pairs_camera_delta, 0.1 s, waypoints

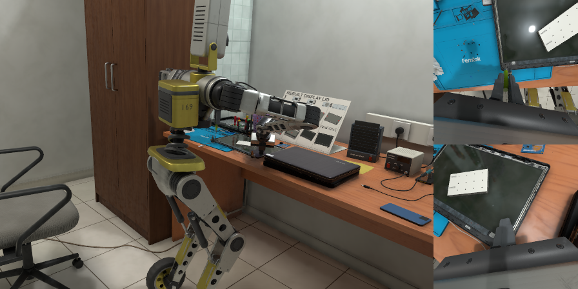R 221 35 1812, 4 57 82, 99 10 -11, 0. L 1 -123 1968, -7 95 30, 41 30 -86, 10. Base. Camera 1320, 4 -96 -29

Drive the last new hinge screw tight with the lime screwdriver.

R: position x=+1 y=+1 z=+2 | L: position x=+0 y=-1 z=+0 rotation rx=+2.9 ry=-40.1 rz=-12.9 grip=-10 | base forward=+0 left=+0 turn_left=+0.0
